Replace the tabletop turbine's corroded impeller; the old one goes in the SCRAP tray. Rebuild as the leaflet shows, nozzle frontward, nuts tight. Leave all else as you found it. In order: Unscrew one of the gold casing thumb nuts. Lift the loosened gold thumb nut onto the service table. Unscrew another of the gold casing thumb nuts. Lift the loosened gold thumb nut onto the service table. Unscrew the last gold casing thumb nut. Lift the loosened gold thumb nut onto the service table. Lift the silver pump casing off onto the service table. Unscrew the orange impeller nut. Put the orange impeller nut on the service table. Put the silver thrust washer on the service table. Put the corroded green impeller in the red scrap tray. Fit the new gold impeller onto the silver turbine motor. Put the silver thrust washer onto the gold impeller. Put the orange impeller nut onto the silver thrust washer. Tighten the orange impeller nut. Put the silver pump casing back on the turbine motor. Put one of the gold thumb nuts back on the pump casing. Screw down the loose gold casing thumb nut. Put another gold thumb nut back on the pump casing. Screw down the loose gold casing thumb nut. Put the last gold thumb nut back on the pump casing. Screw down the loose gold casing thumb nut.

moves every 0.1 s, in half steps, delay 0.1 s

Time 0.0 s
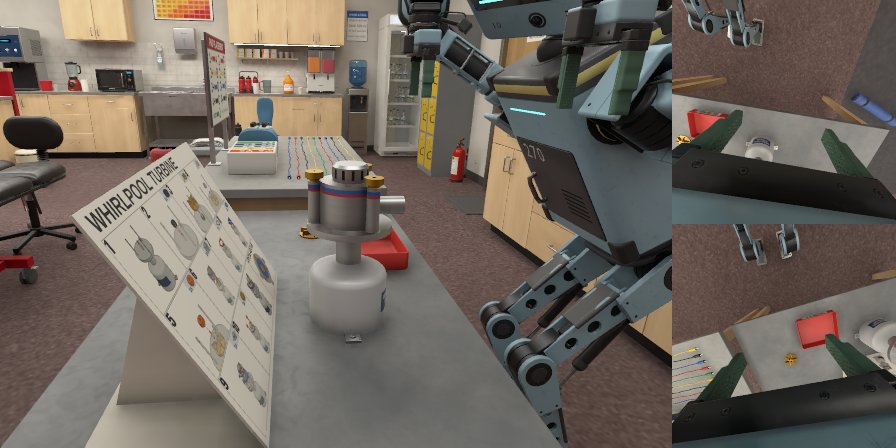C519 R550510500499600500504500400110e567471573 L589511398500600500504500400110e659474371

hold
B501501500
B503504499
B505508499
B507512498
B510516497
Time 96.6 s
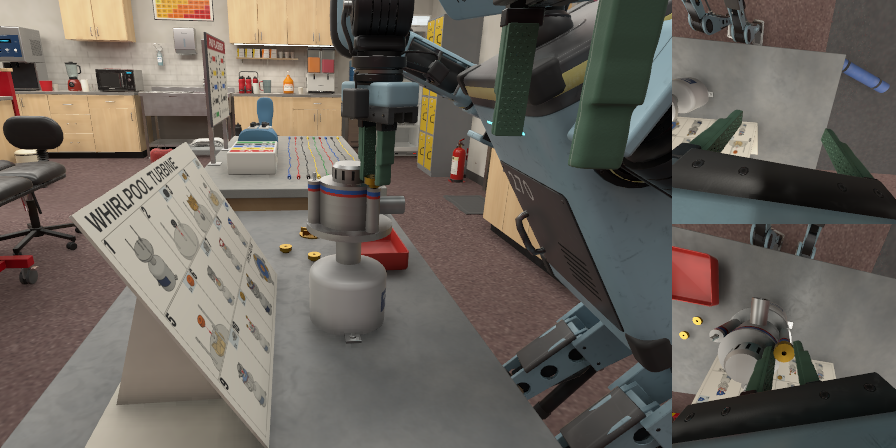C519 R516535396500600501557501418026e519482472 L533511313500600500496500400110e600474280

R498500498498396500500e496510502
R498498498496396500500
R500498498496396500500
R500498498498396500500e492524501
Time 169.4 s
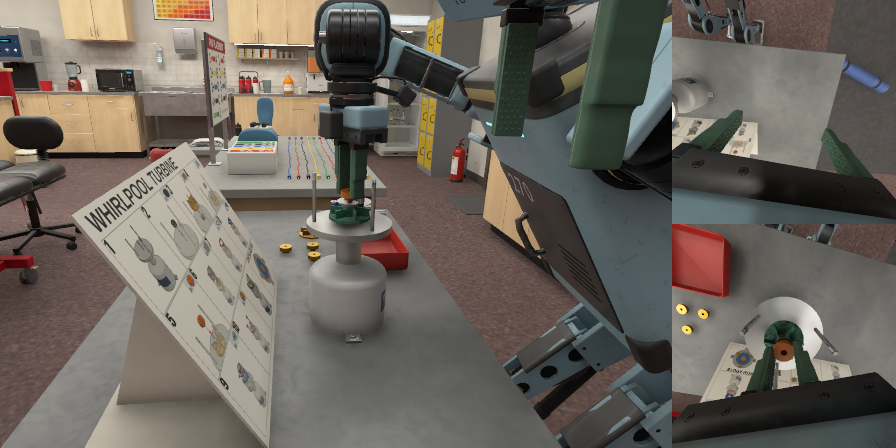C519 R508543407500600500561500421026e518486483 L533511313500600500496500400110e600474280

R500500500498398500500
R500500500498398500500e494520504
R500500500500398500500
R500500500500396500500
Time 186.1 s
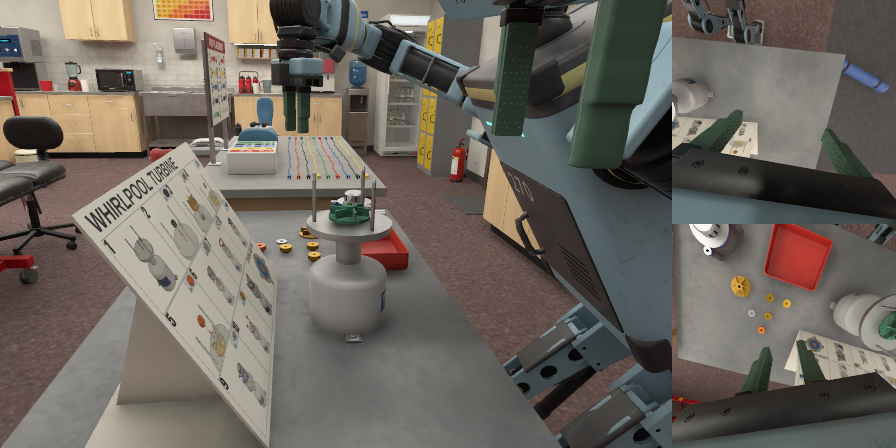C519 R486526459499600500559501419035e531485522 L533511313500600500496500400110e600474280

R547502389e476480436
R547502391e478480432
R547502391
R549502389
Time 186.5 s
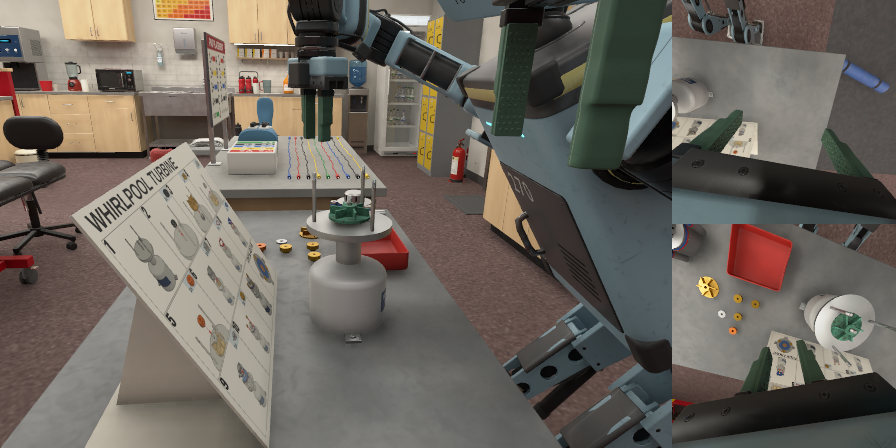C519 R496527435500600500559501419035e526480507 L533511313500600500496500400110e600474280

R549502391
R542506403e491486421
R535514420e494492431
R523526449e493504455
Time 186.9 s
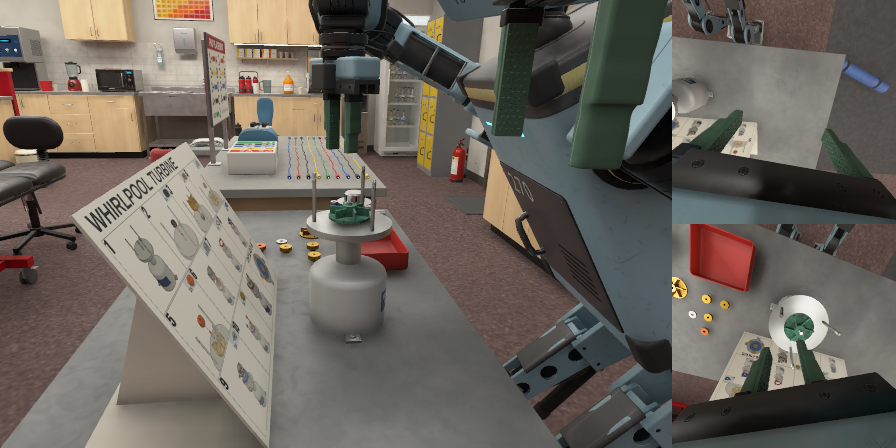C519 R506528412500600500559500419035e522477489 L533511313500600500496500400110e600474280

R512538475e491514481
R503542492e492516495
R500542498
R500526500
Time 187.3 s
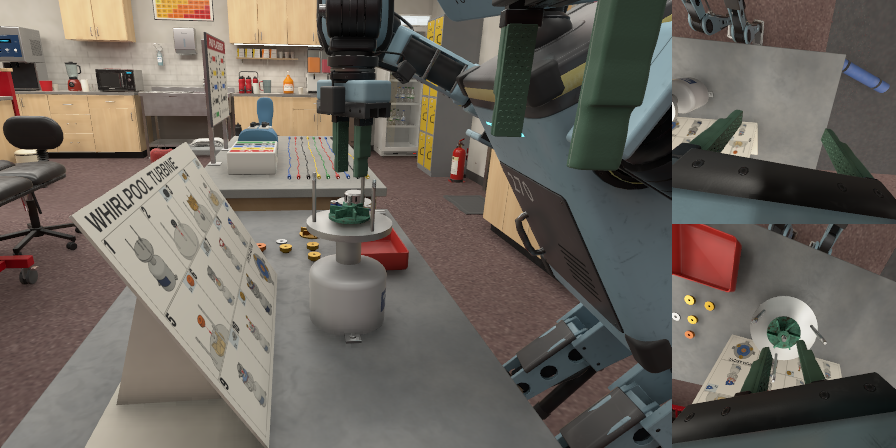C519 R508536407500600500559500419035e521479482 L533511313500600500496500400110e600474280

R500510500
hold
hold
hold
R500520502
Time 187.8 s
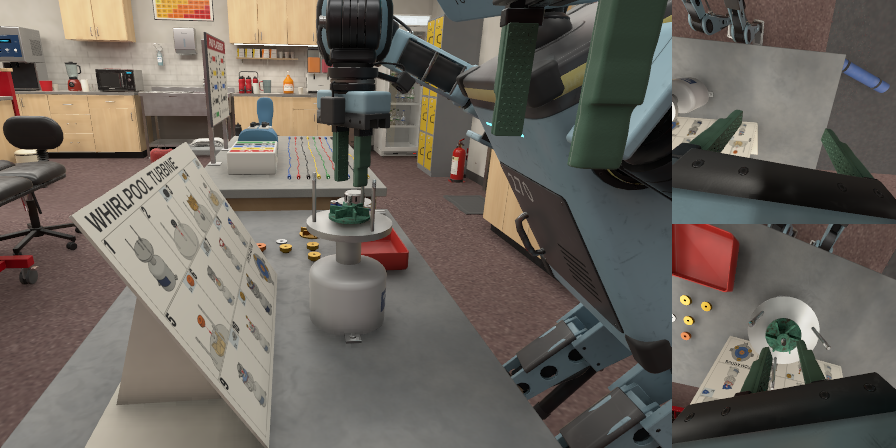C519 R509538407500600500559500419035e520481483 L533511313500600500496500400110e600474280

R500538502
R498544502
R498536500
R500522500
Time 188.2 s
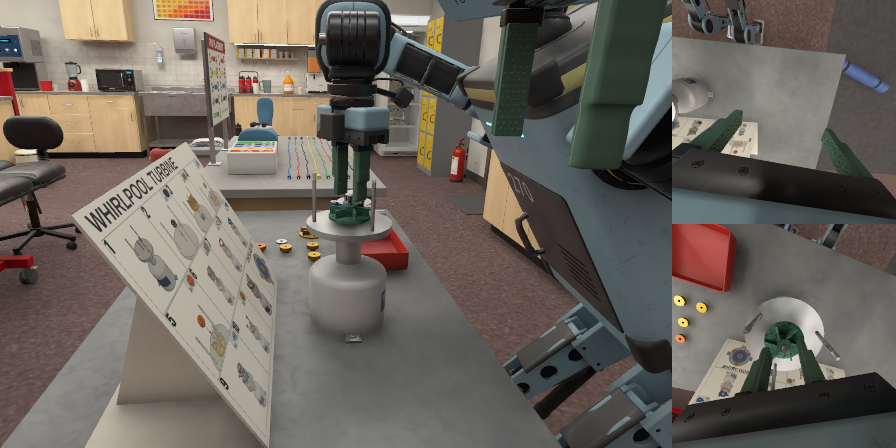C519 R508545407500600500559500420035e518484483 L533511313500600500496500400110e600474280

hold
hold
R500500500500500500477
hold
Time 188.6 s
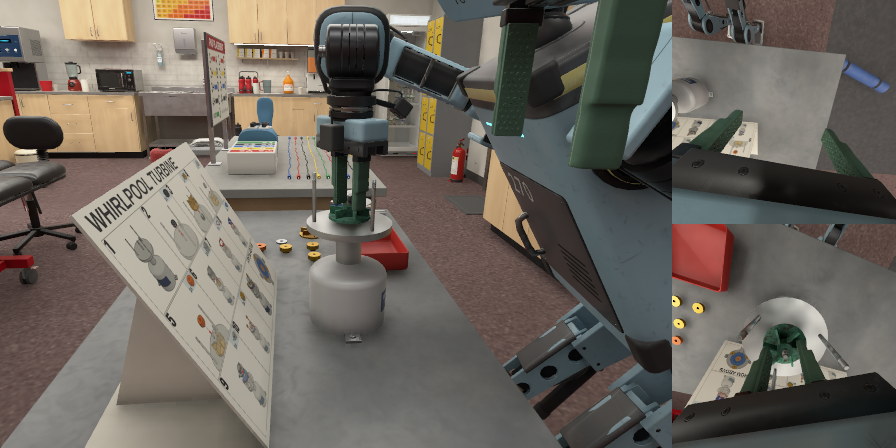C519 R508548407500600500559500419035e518486483 L533511313500600500496500400110e600474280

hold
hold
hold
hold
R500478502
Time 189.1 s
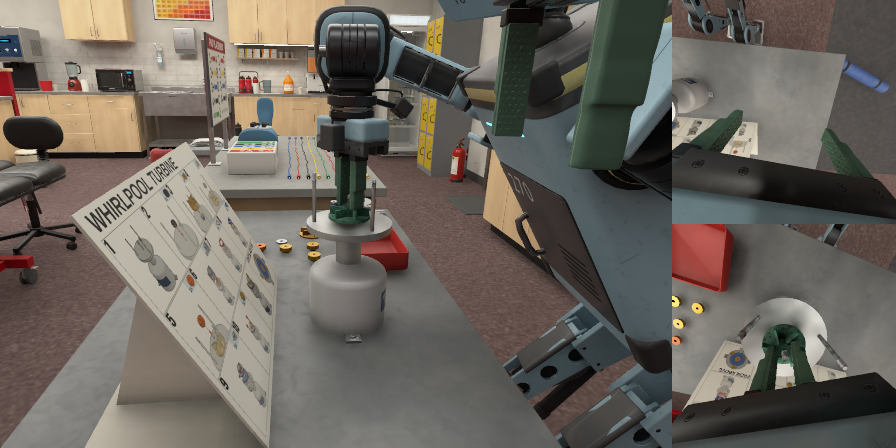C519 R509548407500600500559500420020e518486483 L533511313500600500496500400110e600474280

R500452502e510474501
R498436500500500500490e514466499
R498430502e514468499
R501416510e518464505
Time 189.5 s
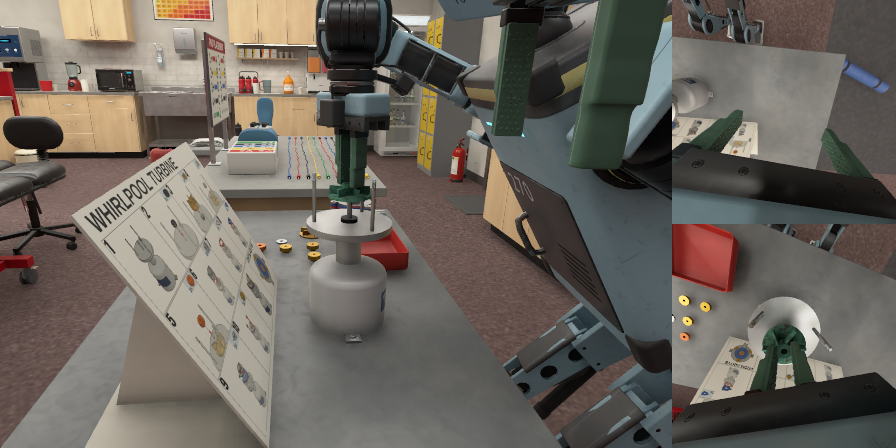C519 R508537407500600500559500420020e520482483 L533511313500600500496500400110e600474280

R506408524e521462519
R516436559e520474555
R524472596e522488592
R527492614e527500610
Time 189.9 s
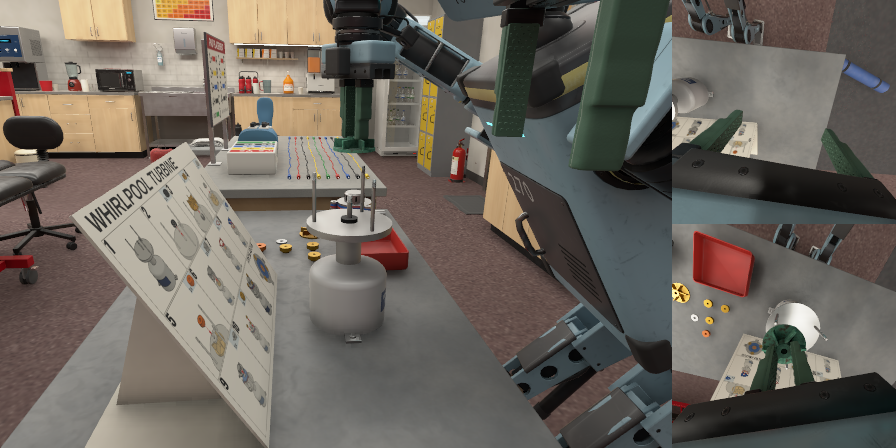C519 R511522416500600500559500420020e524475489 L533511313500600500496500400110e600474280

R528498616e533508610
R529500614e541514611
R529502612e547520607
R529512612e551528602
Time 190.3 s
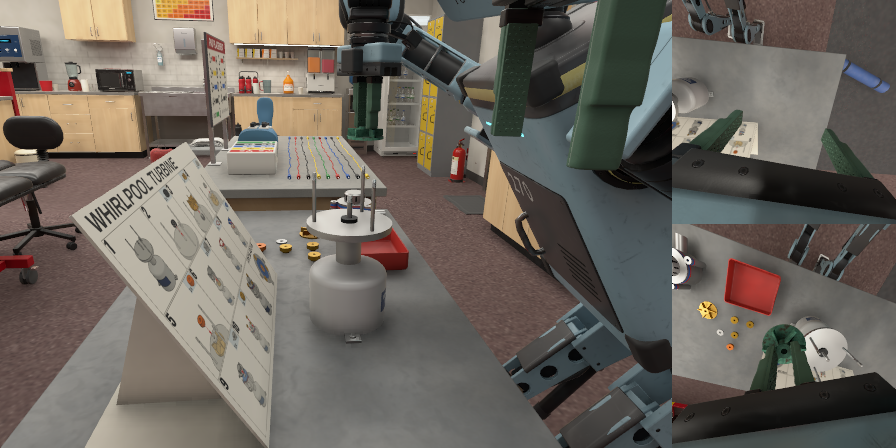C519 R517522441500600499559500419020e531476513 L533511313500600500496500400110e600474280

R527526608e556536598
R522554596
R519578577
R513600551
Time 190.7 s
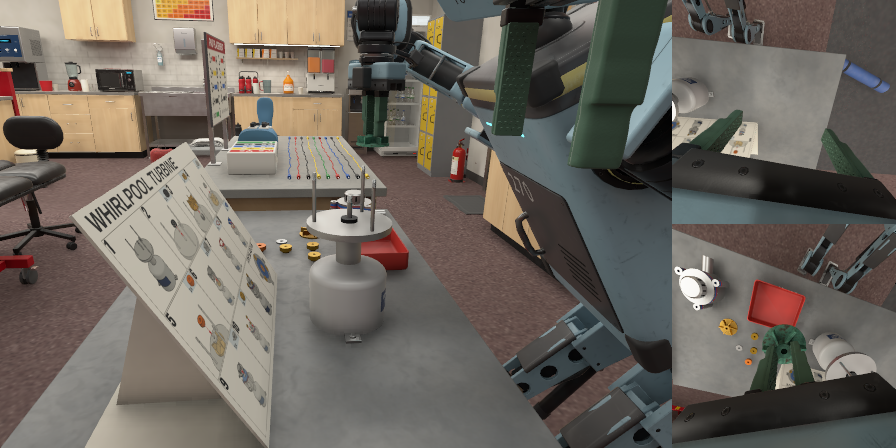C519 R523530463500600500559500420020e543484534 L533511313500600500496500400110e600474280

R506610526e510552529
R503614510
R500612504
R500608500
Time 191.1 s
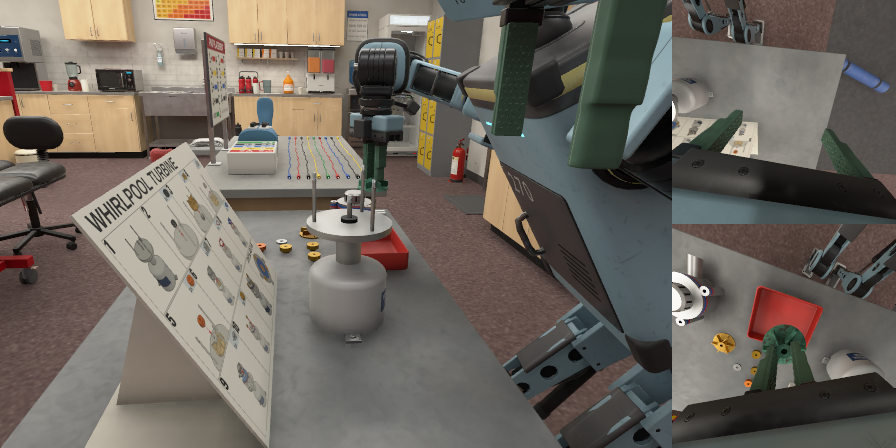C519 R524555469500600500560500420020e546497542 L533511313500600500496500400110e600474280

R500598500e488546499
R500572500e490528497
R500542500
R500516500
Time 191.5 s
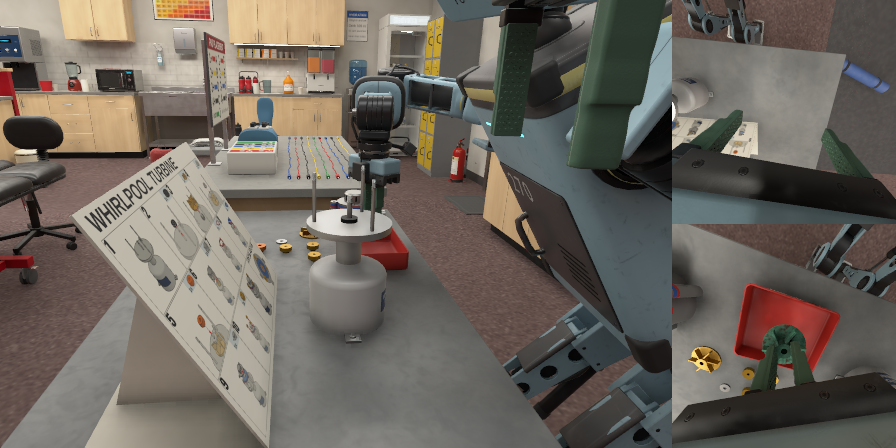C519 R524573469500600500560500420020e543507542 L533511313500600500496500400110e600474280

R502504500
hold
hold
hold
R500520500
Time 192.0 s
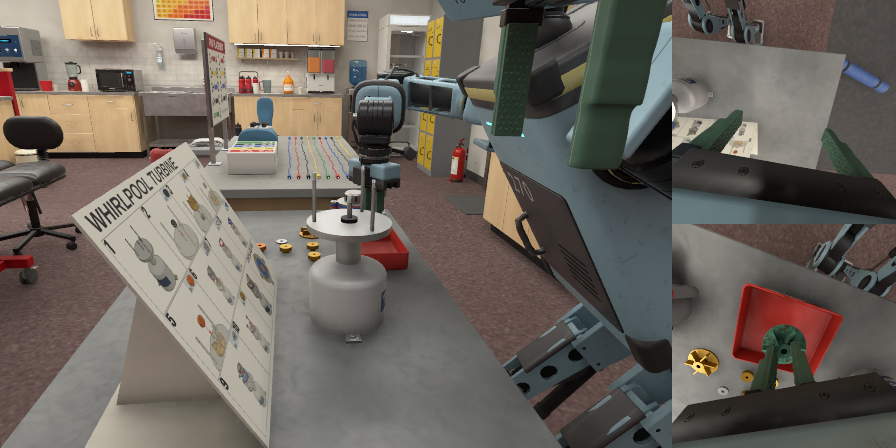C519 R524575469500600500560500420020e543508542 L533511313500600500496500400110e600474280

R500544500
R500554500
R498554498
R500544500
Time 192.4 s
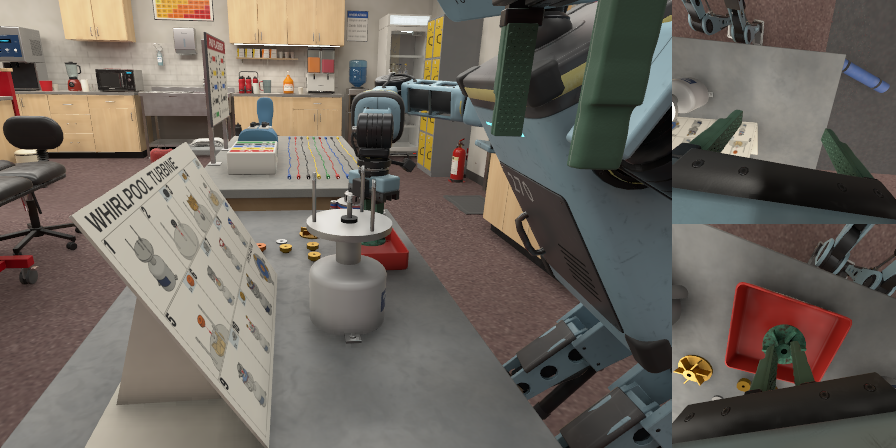C519 R524583469500600500559500420020e542512542 L533511313500600500496500400110e600474280

R500528500
R500514500
hold
hold
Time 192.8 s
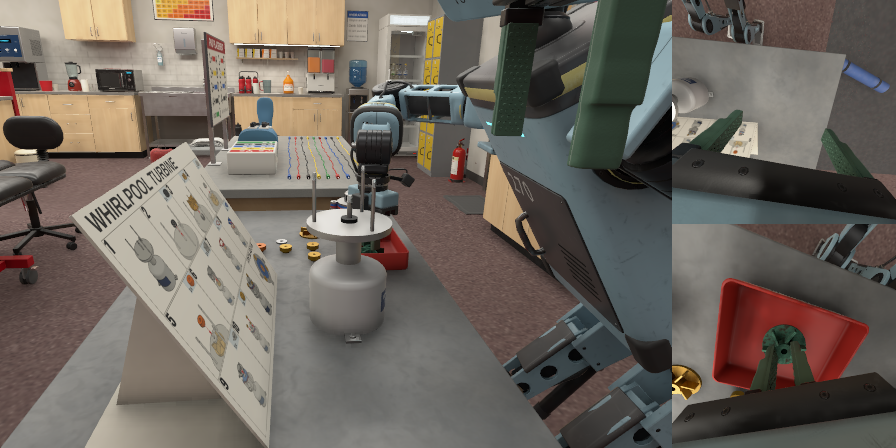C519 R524589469500600500560500420020e541516541 L533511313500600500496500400110e600474280

hold
R500500500
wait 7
R500500500500500500530
hold
hold
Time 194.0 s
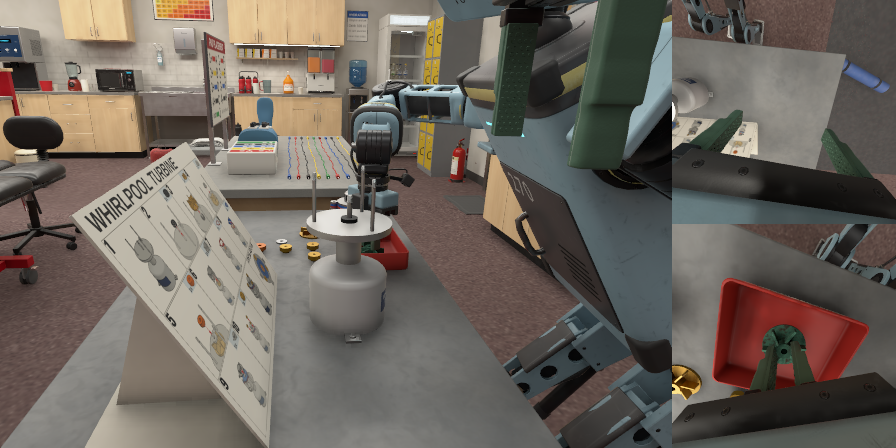C519 R524589469500600500560500420027e541516541 L533511313500600500496500400110e600474280

hold
R500494500
R500474500
R496456506
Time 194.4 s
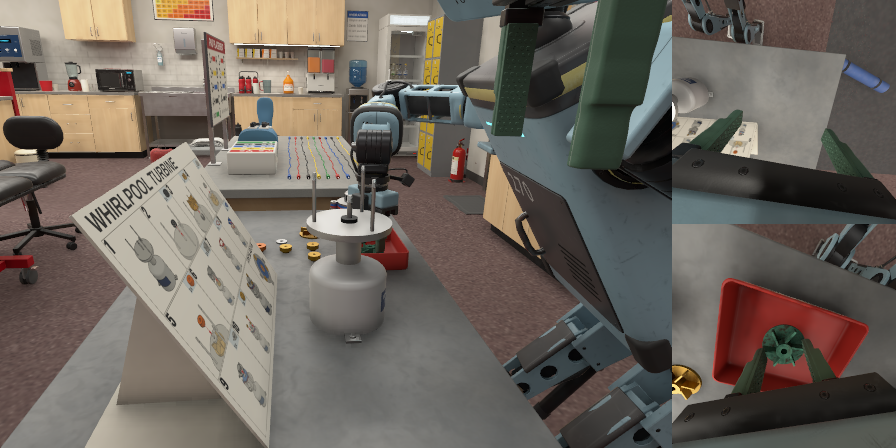C519 R524589469500600500560500420050e541516541 L533511313500600500496500400110e600474280

R476454523
R455464545
R432478566
R414486583
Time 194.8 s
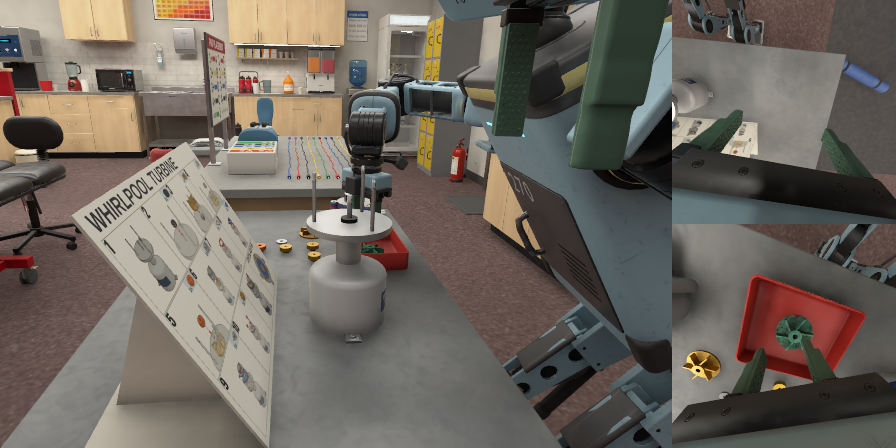C519 R519580474500600500560500420050e546512545 L533511313500600500496500400110e600474280

R410492588e523490516
R412492584
R417492581
R427498571
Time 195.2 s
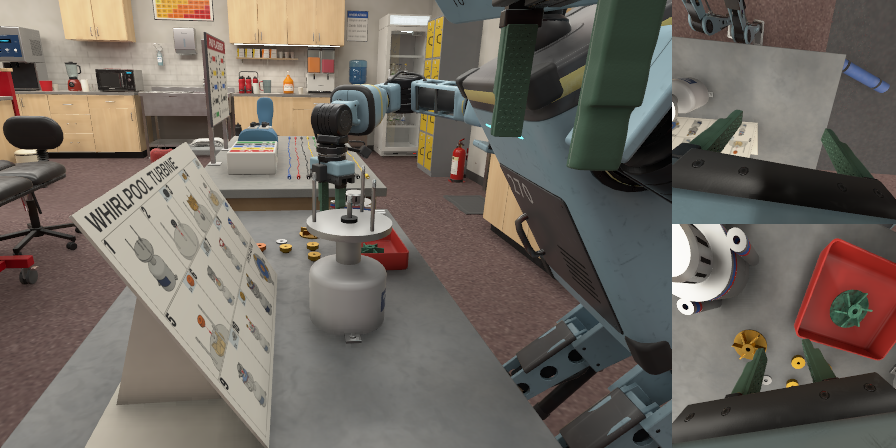C519 R500578492501600500560499420050e551510548 L533511313500600500496500400110e600475280

R453518543
R481532517502500502500
R496524504
R500508500
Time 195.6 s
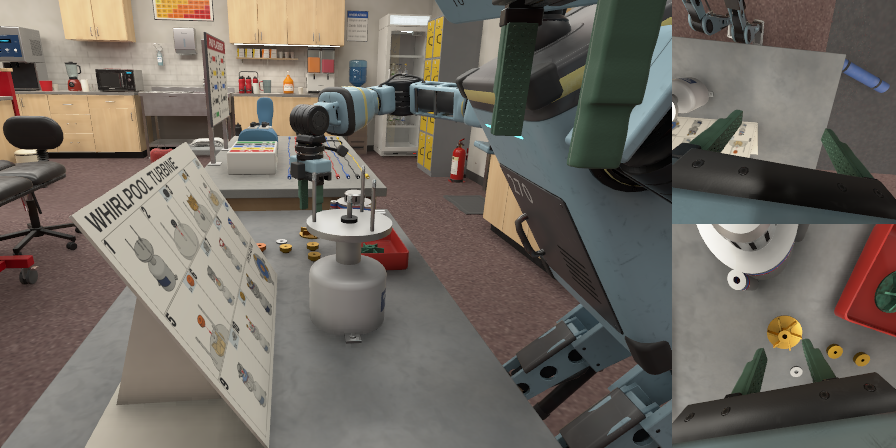C519 R490580503501600500560499420050e550512548 L533511313500600500496500400110e600475280

hold
hold
hold
R504518498500500500482
R508536497
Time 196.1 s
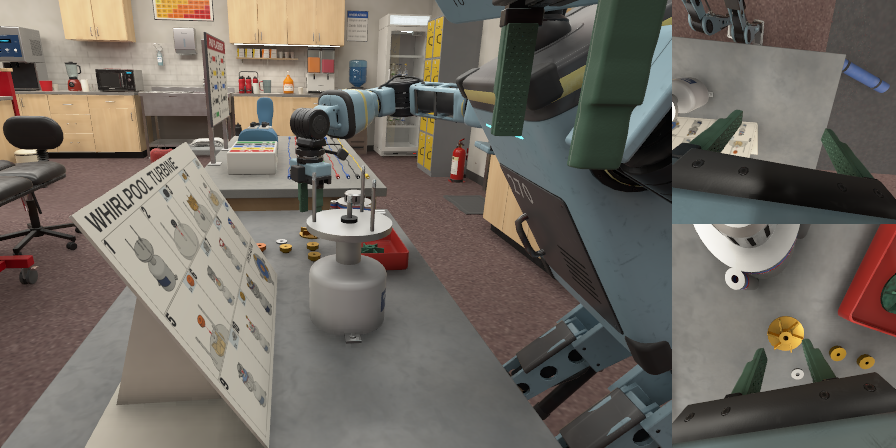C519 R490581503500600500560500420050e550513548 L533511313500600500496500400110e600475280

R506542498
R502536500
R500522500e498504498
Re498496498
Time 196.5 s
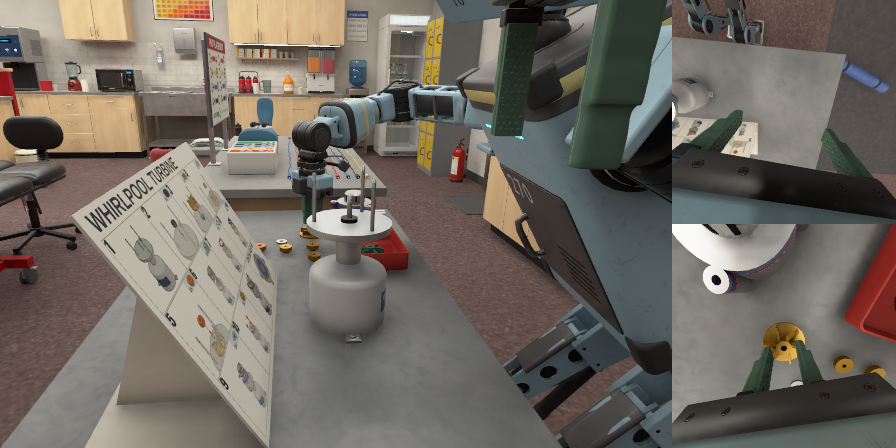C519 R491589502500600500560500420032e550516548 L533511313500600500496500400110e600475280

hold
hold
R500500500500500500481
hold
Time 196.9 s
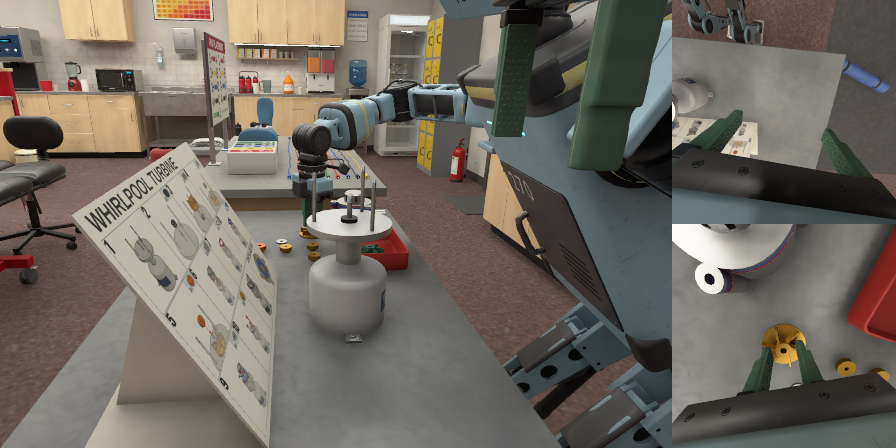C519 R491590502500600500560500420032e549515547 L533511313500600500496500400110e600474280

hold
hold
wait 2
R500474500498500500490
R500446500
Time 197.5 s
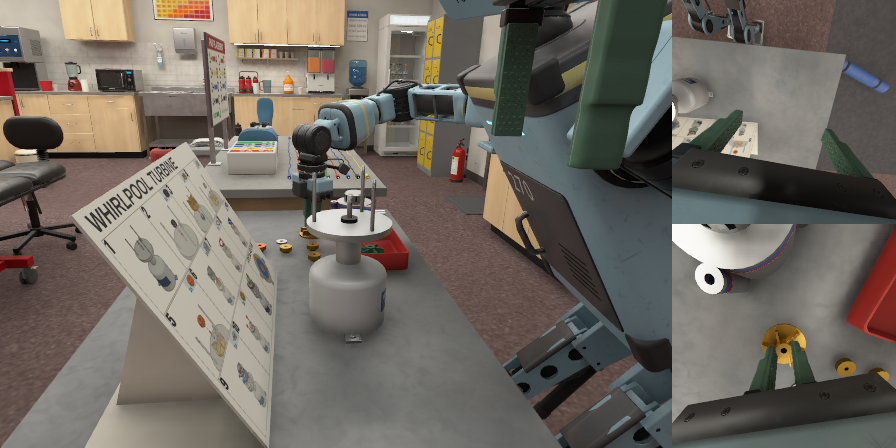C519 R491590502500600500560500420021e549515547 L533511313500600500496500400110e600474280

R500414500
R500394500
R500384500e508456501 Le500500502
R500380500e506452498
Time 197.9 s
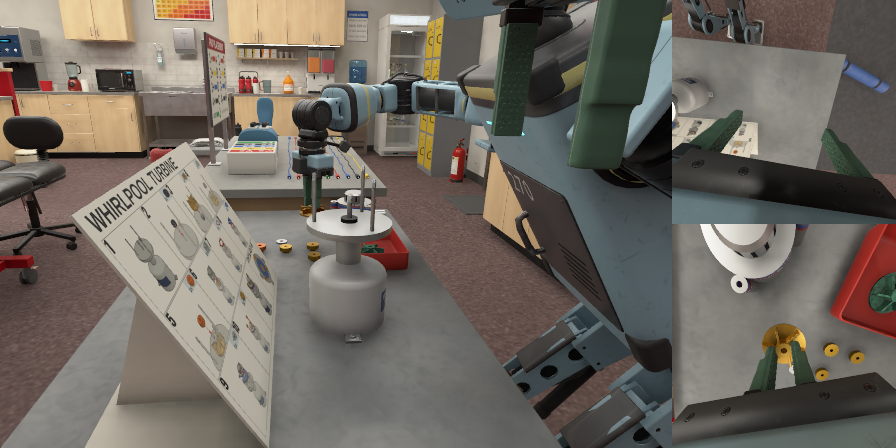C519 R491573502500600499559500420020e552510549 L533511313500600500496500400110e600474280

R500380498e504456496
R500380494e497458490
R503382482e491452483
R506390464
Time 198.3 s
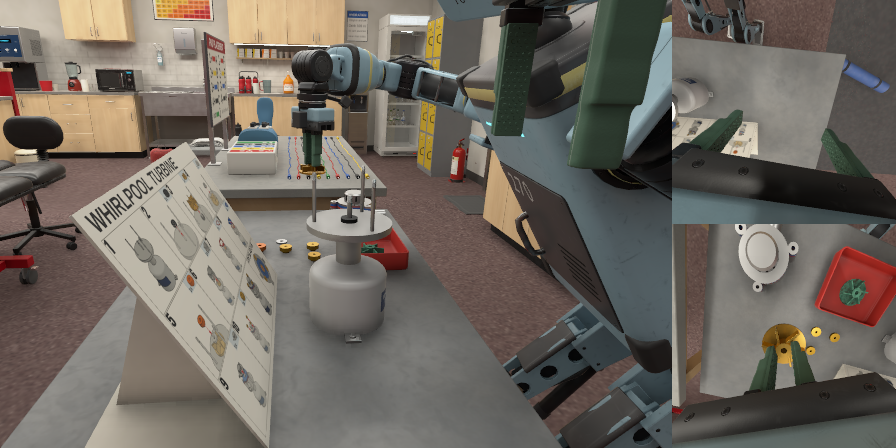C519 R491547502500600499559499420020e552500548 L533511313500600500496500400110e600474280

R512408437
R518432411
R519460395
R522482385e457466447
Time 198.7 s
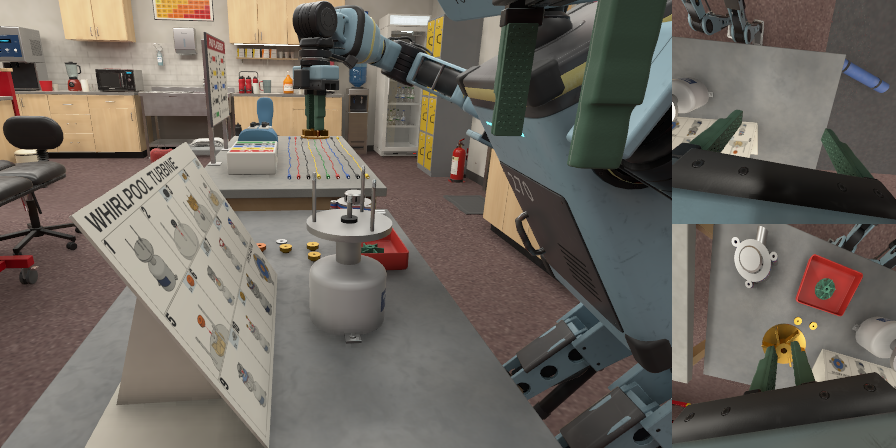C519 R493527489500600500559500419020e547491541 L533511313500600500496500400110e600474280

R524494383500500500500e456468441
R524498383e454472435
R522502381e455474429
R522502381e457476423
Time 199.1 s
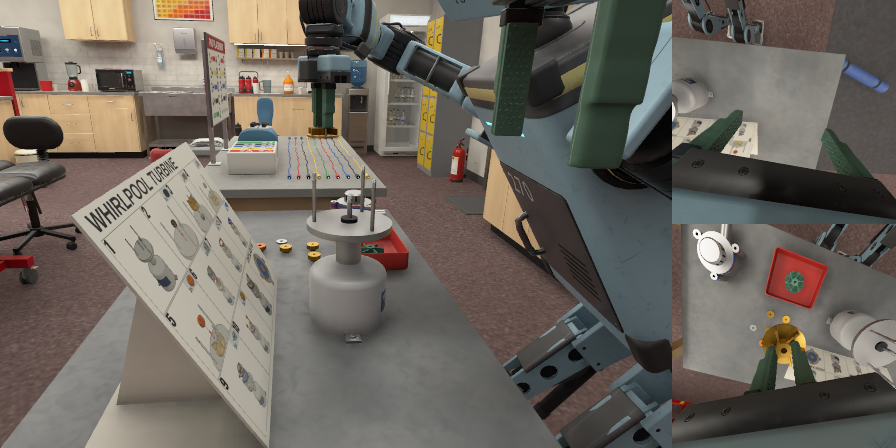C519 R498525464500600500559500419020e537484528 L533510313500600500496500400110e600474280

R524500381e458478413
R524500383e464478409
R522500383e468480404
R522502383e472486402
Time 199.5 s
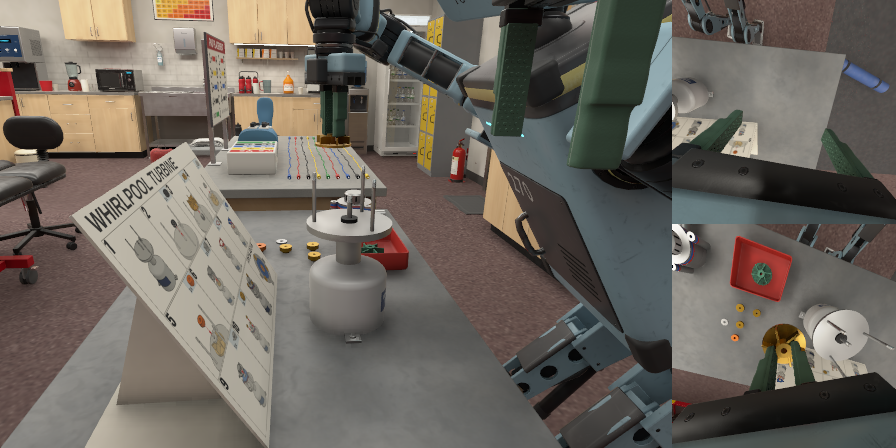C519 R503525438500600500559500420020e528479510 L533511313500600500496500400110e600474280

R522502385e479488398
R521506395e486490405
R515522423
R509538456
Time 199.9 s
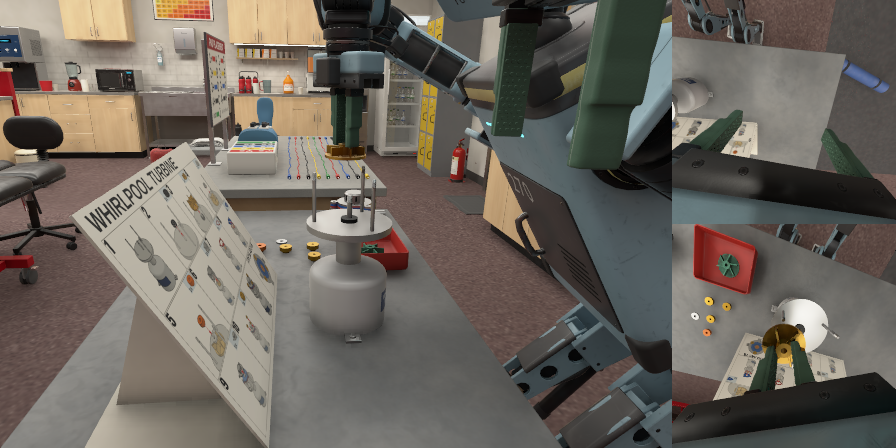C519 R507526413500600500559500419020e523476488 L533511313500600500496500400110e600474280

R501544482
R500540496
R500526500
hold
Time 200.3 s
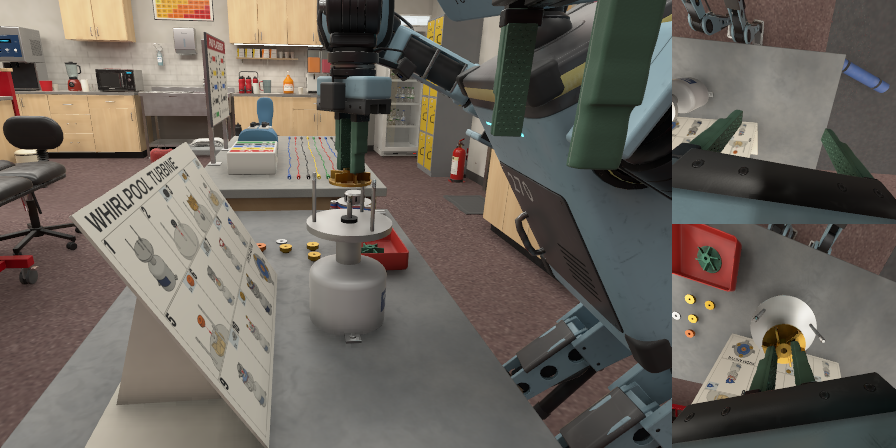C519 R508535407500600500559500420020e520480483 L533511313500600500496500400110e600474280

hold
hold
hold
R500506500
R500514500
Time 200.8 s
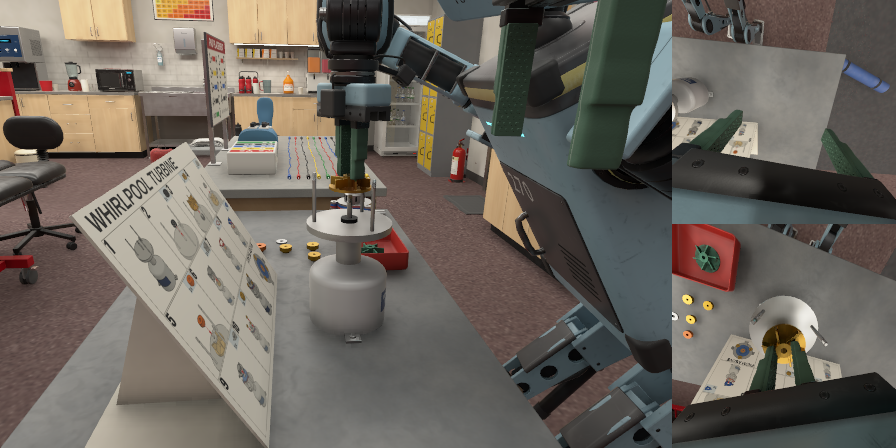C519 R508536407499600500559500420020e520480483 L533511313500600500496500400110e600474280

R500516500
R500512502
hold
hold
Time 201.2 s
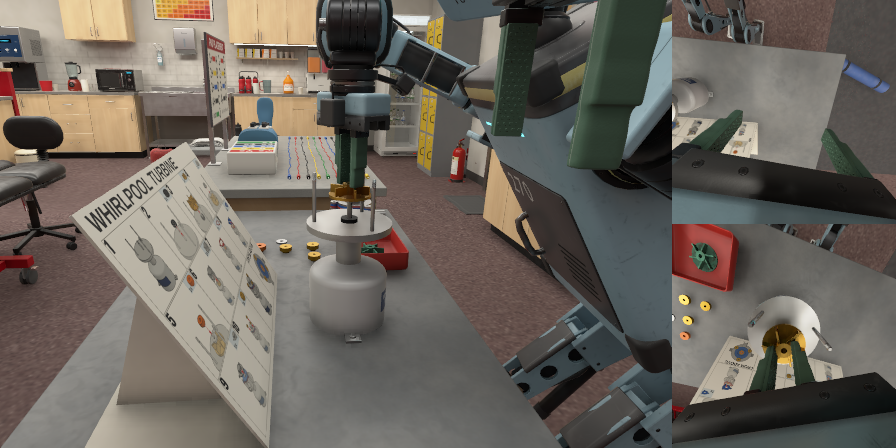C519 R508539407499600500559500420020e519482483 L533511313500600500496500400110e600474280

hold
R500510500
R500520500e498504498
R502514500e500500496
hold
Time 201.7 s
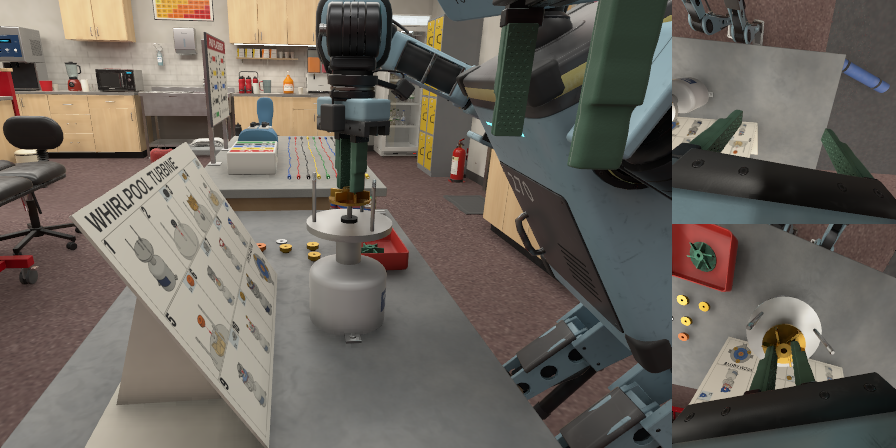C519 R508541407500600500559500420020e519483483 L533511313500600500496500400110e600474280

R502504500
R502504500500500498500
hold
hold
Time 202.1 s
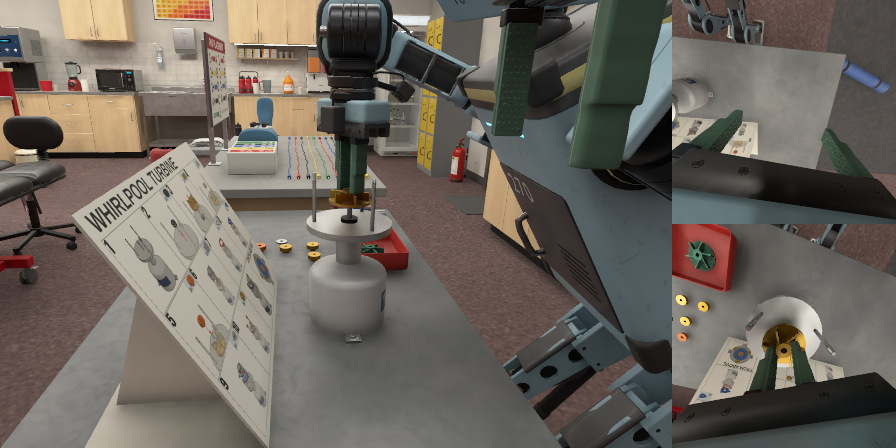C519 R508541407499600499559500419020e519482483 L533511313500600500496500400110e600474280

R496502500
R494502500
R498500498
R502500496
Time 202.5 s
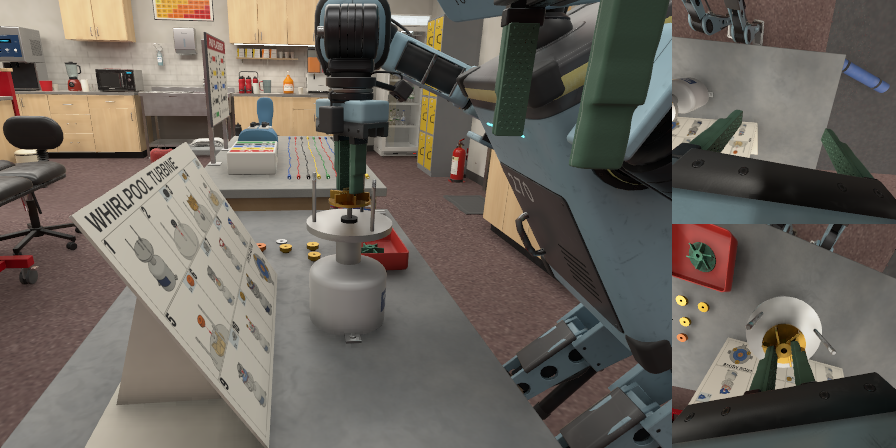C519 R508541407501600500559499420020e519483483 L533511313500600500496500400110e600474280

R504500500
R504500506
R500500504
R498502500
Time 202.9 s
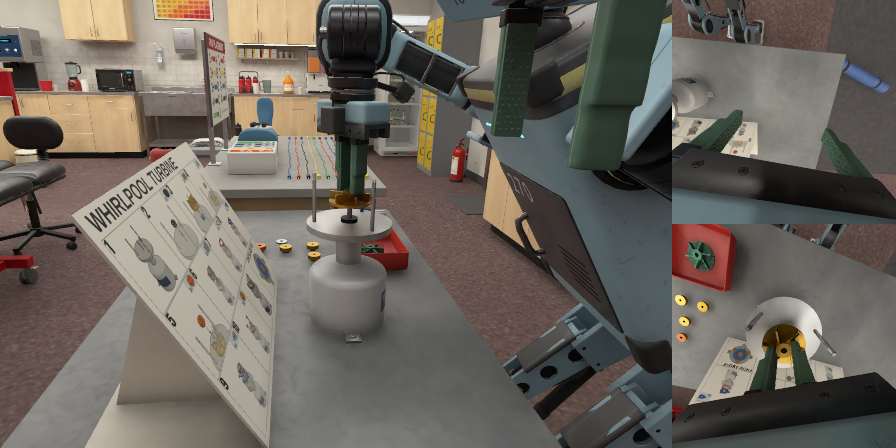C519 R509542407499600499559500420020e519483483 L533511313500600500496500400110e600474280

hold
hold
hold
R500510500
R500522500
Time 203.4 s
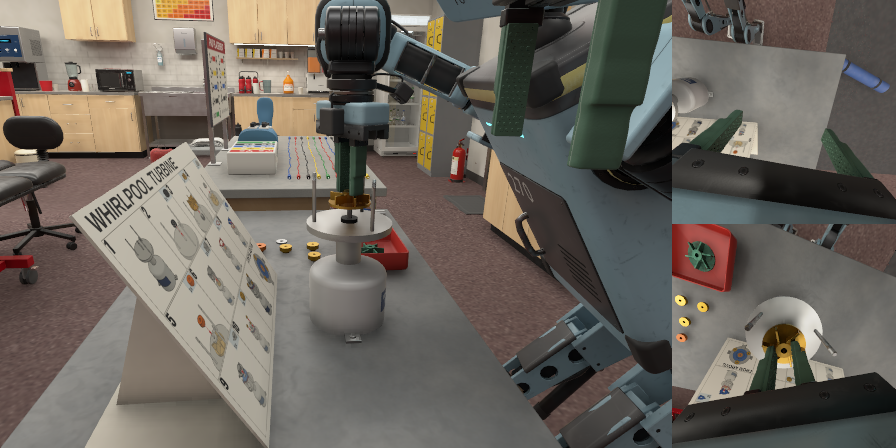C519 R508542407500600500559500419020e519483483 L533511313500600500496500400110e600474280

R500526500
R500522500
R500512500
R500504500
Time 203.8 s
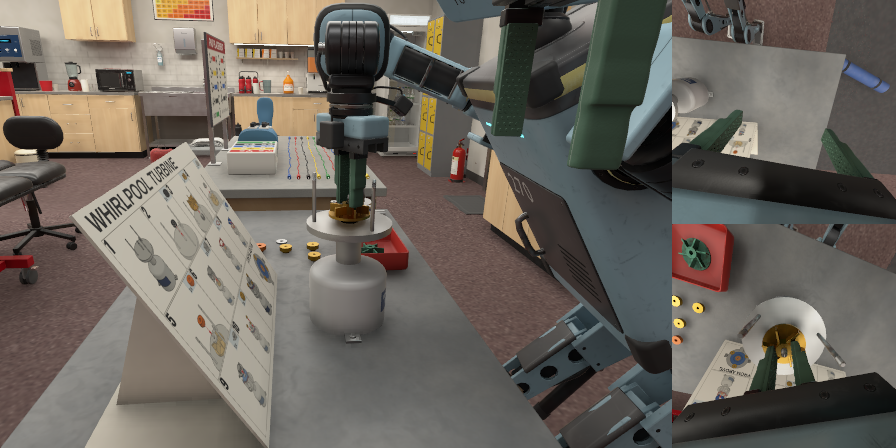C519 R508547407500600500559500419020e518486483 L533511313500600500496500400110e600474280

hold
hold
R500502502500500500515
hold
hold
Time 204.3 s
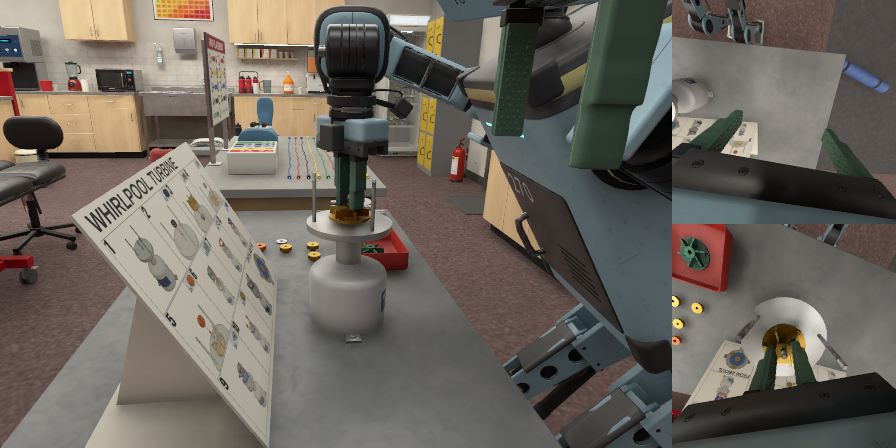C519 R508548407500600500559500419029e518486483 L533511313500600500496500400110e600474280

hold
R498488500
R498462500e508478497
R500434500e514464499
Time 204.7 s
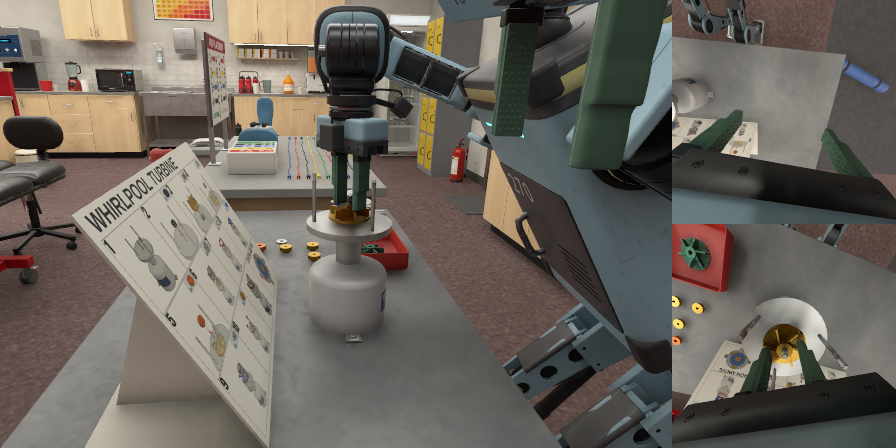C519 R508547407500600500559500419035e518486483 L533511313500600500496500400110e600474280

R500414502e518458499
R490416525
R472438564
R458466595
